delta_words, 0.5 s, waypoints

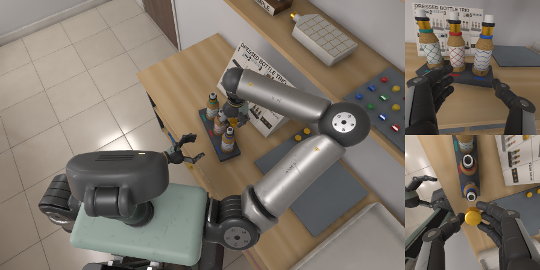R 100 830 456, 2 100 2, 94 -3 33, 27, tips 0 -22 145, 23 16 146, 0 23 148, -23 16 146. L -53 1029 432, 86 27 44, 46 1 -89, 72, tips 0 46 145, 23 -44 147, 0 -44 147, -23 -44 147. Base. Camera 1155, -2 90 43, 100 3 0

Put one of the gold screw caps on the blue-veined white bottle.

R left 17 down 24 away 6 ccw 12 close 15t500504499i500500500m500490497r500500500 L right 49 down 8 near 4 cw 7 open 1t500500500i500500500m500499500r500500501 B500500500
